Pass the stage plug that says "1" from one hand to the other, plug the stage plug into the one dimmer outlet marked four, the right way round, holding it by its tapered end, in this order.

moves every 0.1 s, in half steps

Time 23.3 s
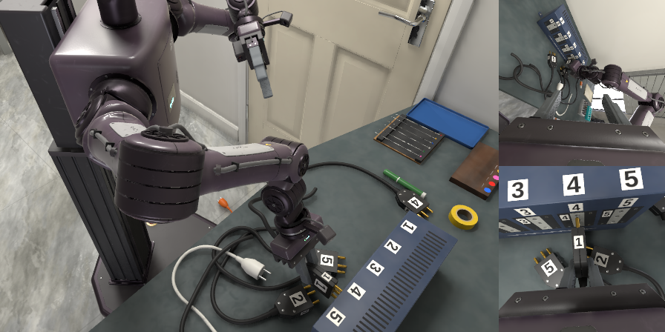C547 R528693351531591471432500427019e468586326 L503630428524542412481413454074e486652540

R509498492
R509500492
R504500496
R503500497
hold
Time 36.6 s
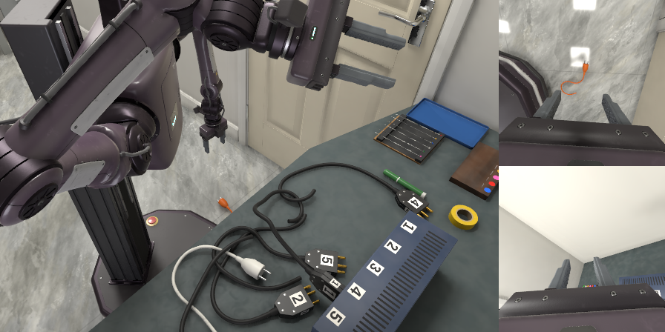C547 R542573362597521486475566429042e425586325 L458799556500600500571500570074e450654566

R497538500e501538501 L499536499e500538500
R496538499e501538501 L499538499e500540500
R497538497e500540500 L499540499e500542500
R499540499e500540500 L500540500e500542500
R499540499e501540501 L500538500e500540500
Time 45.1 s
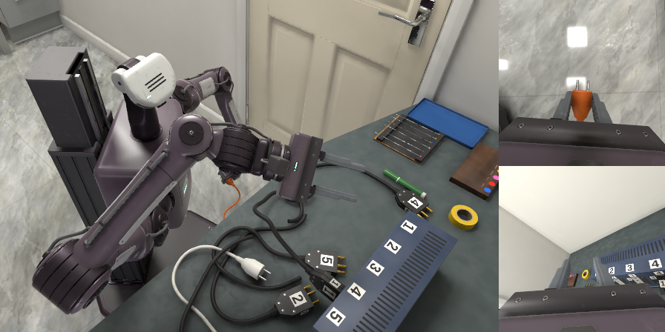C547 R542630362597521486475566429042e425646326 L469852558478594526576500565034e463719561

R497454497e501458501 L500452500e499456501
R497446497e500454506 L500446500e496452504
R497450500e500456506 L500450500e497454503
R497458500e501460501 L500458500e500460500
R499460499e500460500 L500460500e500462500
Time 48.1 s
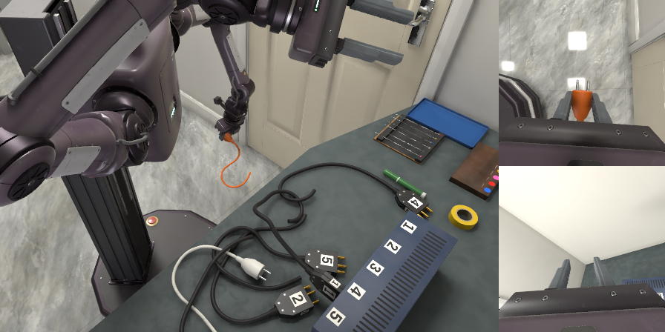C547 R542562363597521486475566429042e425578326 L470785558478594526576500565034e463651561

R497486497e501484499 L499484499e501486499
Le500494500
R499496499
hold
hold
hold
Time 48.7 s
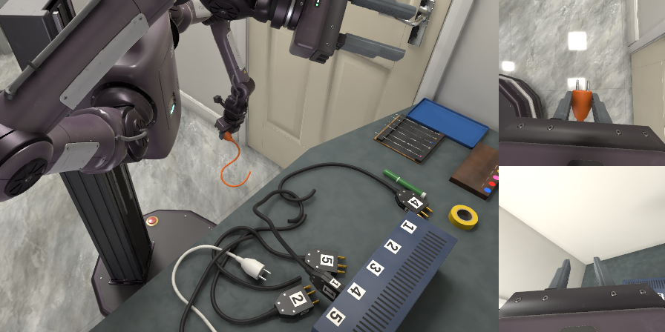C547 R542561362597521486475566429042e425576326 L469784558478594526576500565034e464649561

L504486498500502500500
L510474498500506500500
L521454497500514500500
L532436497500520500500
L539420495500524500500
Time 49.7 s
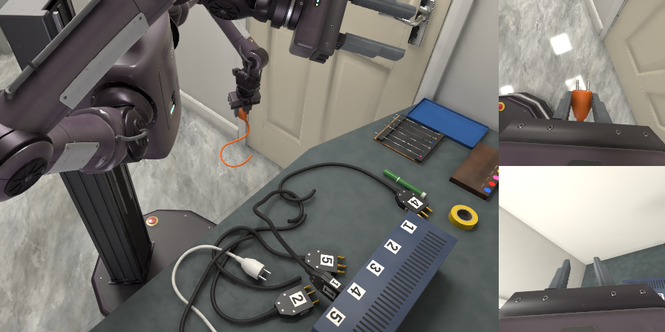C547 R542561362597521486475566429042e425576326 L488750555490594532595500531034e454633568

L546420485501536501500
L544424483501536501500
L541430481500536500500
L540434479500536500500
L538438478500536500500
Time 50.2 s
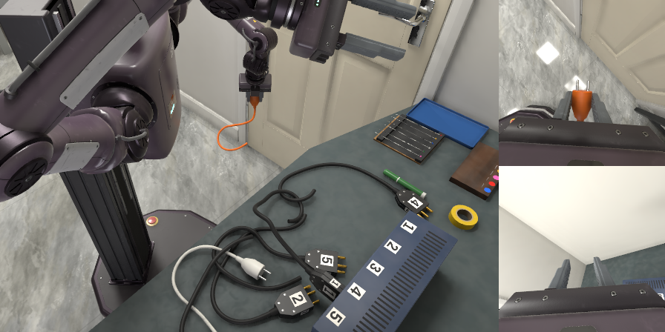C547 R542561362597521486475566429042e425576326 L500730550501594534600500496034e451629569

L538440475500536500500
L535442472500536500500
L534444471500536500500
L532446470500536500500
Re501500501 L531448468500536500500e513484498
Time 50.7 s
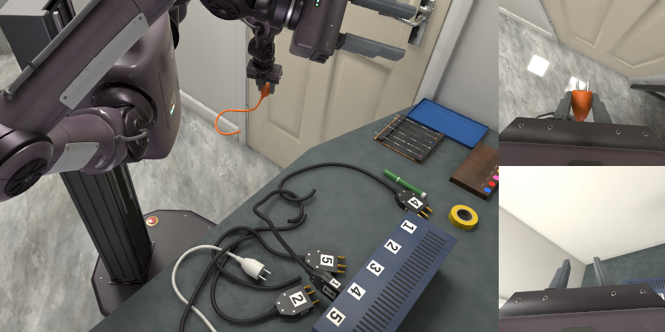C547 R542561362597521486475566429042e425576326 L510714543513594531593500462034e451627569

L529450467500536500500e517476496
Re501498499 L529450464500536500500e517474496
L526452462500536500500e517474493
L526452459500536500500e517472493
L523452456500536500500e521476492
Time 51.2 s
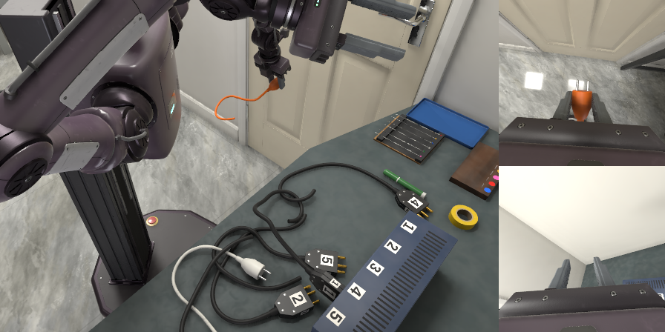C547 R542561362597521486475566429042e425576326 L518701533523594525574500433034e455620568

L523452453500536500500e521478492
L523454450500536500500e519476493
L521456449499536499500e519478490
L521458446500536500500e523470489
L518460444500536500500e529468483
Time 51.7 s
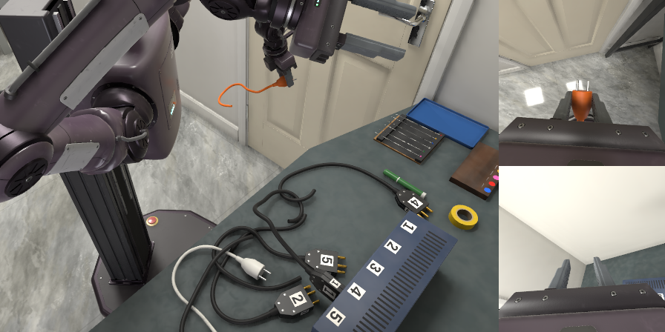C547 R542561362597521486475566429042e425576326 L525689519530594516546500411034e461613565

L518460441500536500500e526464483
L516462437499536501500e527458479
L516464434499536501500e530458476
L517466430500536500500
L515468423499538499500
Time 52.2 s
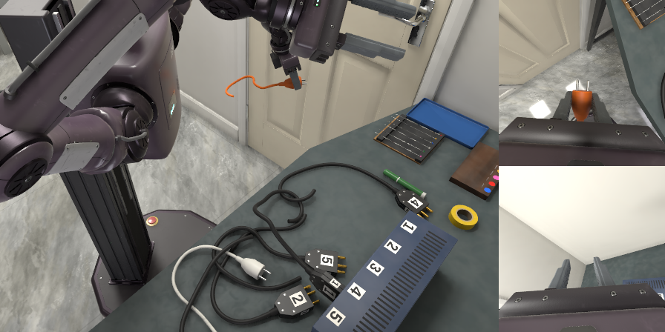C547 R542561362597521486475566429042e425576326 L530679501533594505513501401034e469603559

L514472418499536499500
L512476414500536500500
L512480409500536500500e547468450
L514484403500534500500e548468446
L511488400499534501500e549474439
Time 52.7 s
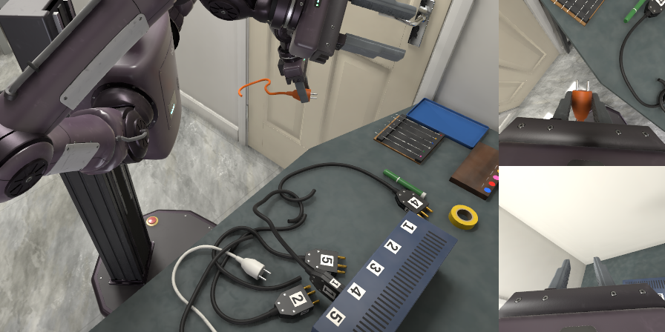C547 R542561362597521486475566429042e425576326 L534673477533594494479501402034e481595547

L510492399497532500500
L509494396499530499500
L508498398500528500500
L508500398499526499500
L508502398499524499500e538494421
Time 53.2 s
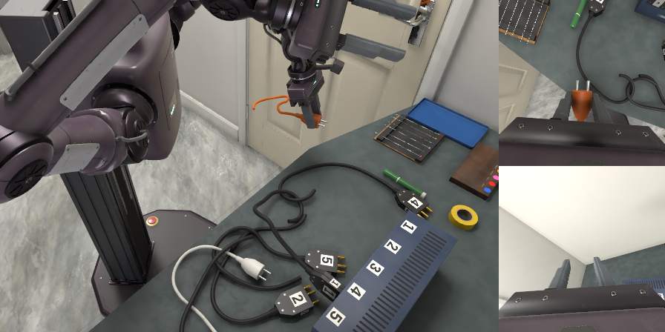C547 R542561362597521486475566429042e425576326 L537673448530594484452500412034e494591528

L507504399500522500500e533494414
L507506399500522500500e530500415
L508506398499520499500e526506413
L507508399499520499500e522510412
L508510400499518499500e516512410
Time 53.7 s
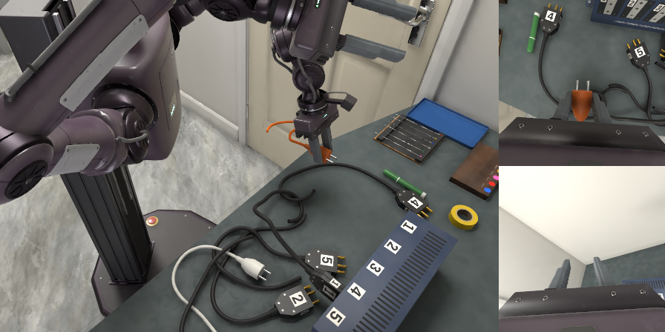C547 R542561362597521486475566429042e425576326 L540675419526594479435500424034e502591503

L508508400499518499500e513522410
L507510402499516499500
L506508412499514499500
L505506425500512500500
L504504447500508500500
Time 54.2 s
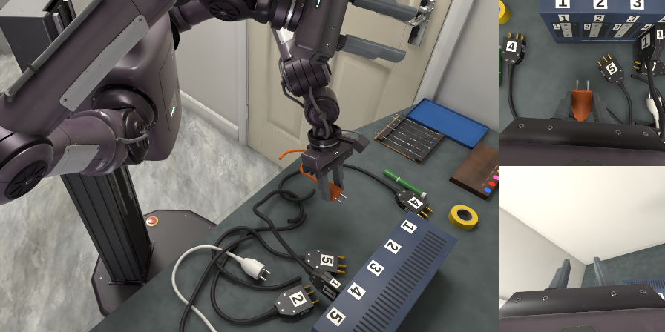C547 R542561362597521486475566429042e425576326 L542678393522594475425500434034e503596480

L500502470499506499500
L499500489
hold
hold
hold
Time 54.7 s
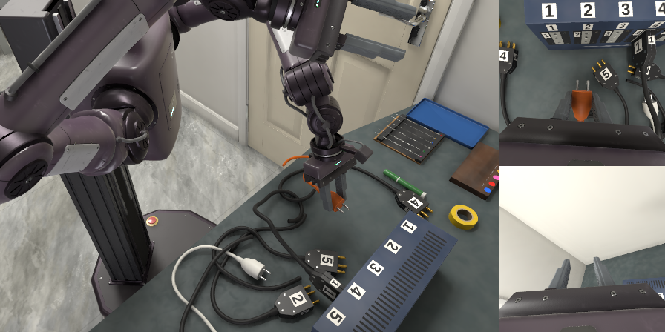C547 R542561362597521486475566429042e425576326 L543679389522594474423500436034e502598476

hold
hold
L497496503
L498496506
hold
L497498503
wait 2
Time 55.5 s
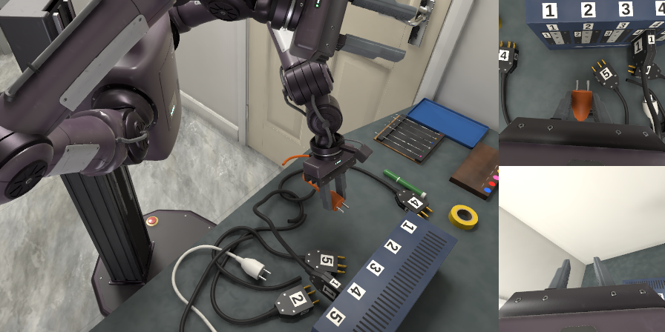C547 R542561362597521486475566429042e425576326 L542679389522594474423500436034e502597476

hold
L497508503501500501500
L497520503503500503500
L499536501504500504500
L499552501504500504500
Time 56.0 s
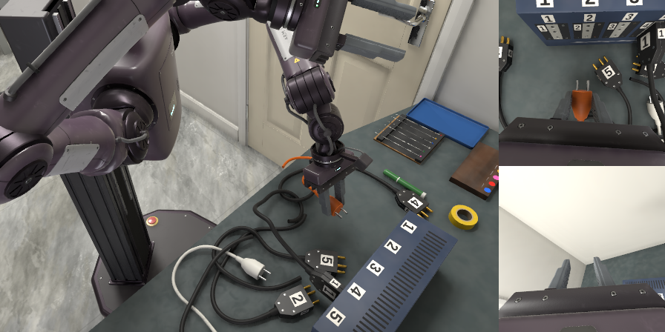C547 R542561362597521486475566429042e425576326 L543685389519595476423500436034e503600474

L497564503507500504500
L496566504507500504500
L496556502504500504500
L497544503
L497532503
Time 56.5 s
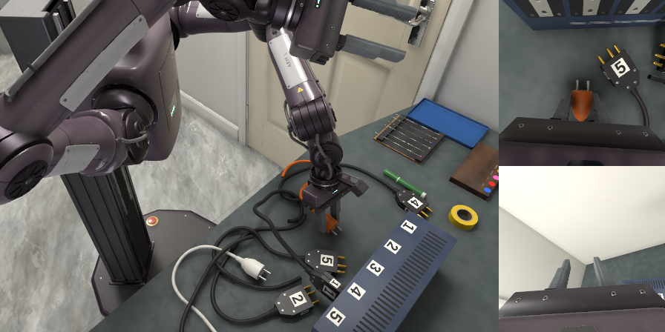C547 R542562362597521486475566429042e425576326 L542701389516597480423500436034e503609469

L497524503
L499514501
L499508501500500500520
hold
L497504503
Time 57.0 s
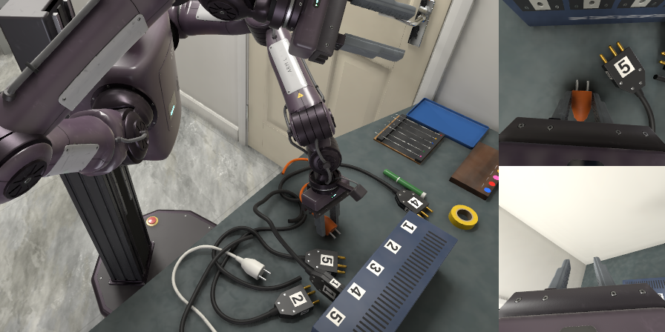C547 R541561362597521486475566429042e425576326 L542704389516597481423500436044e504611468

hold
hold
hold
hold
L496488504
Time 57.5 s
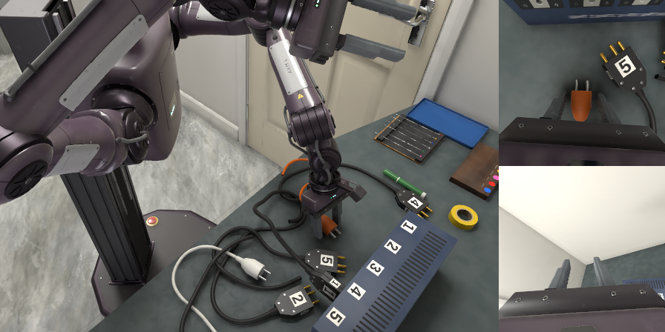C547 R542561362597521486475566429042e425576326 L542704389516597480423500436054e504611468

L495476506
L492458512
L488440519
L487424526
L486416531
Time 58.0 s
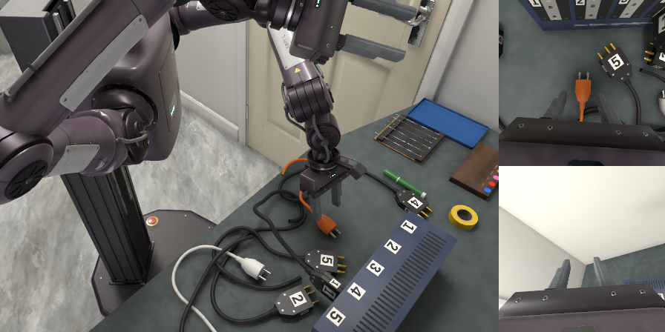C547 R542561362597521486475566429042e425576326 L540688393517597480423500436054e504603474

L486420531
L489432528
L493452520
L495472514
L496488507
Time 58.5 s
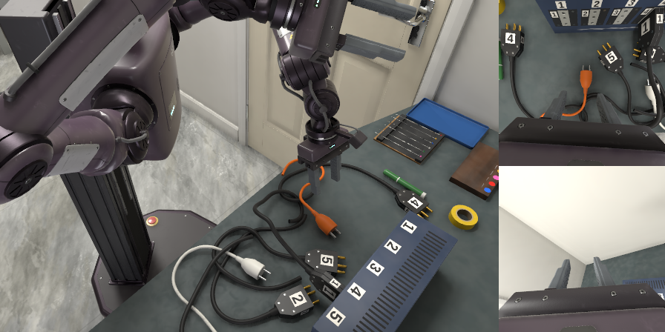C547 R542561362597521486475566429042e425576326 L538675399516597480423500436054e502594482

L497494503
hold
hold
L499500501
hold
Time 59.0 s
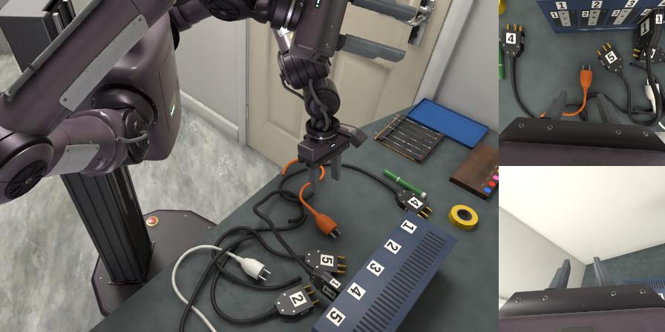C547 R542561362597521486475566429042e425576326 L538675399516597480423500436054e502594482

hold
hold
hold
hold
hold
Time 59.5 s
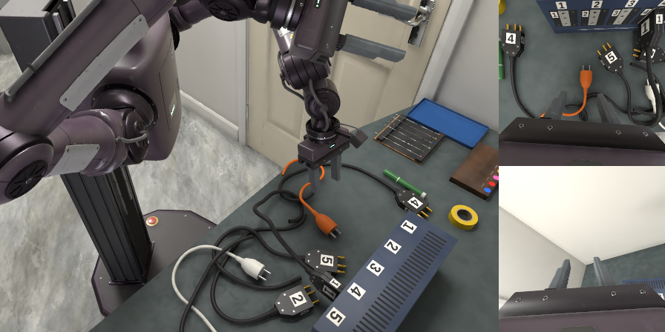C547 R542561362597521486475566429042e425576326 L538675399516597480423500436054e502594482

done
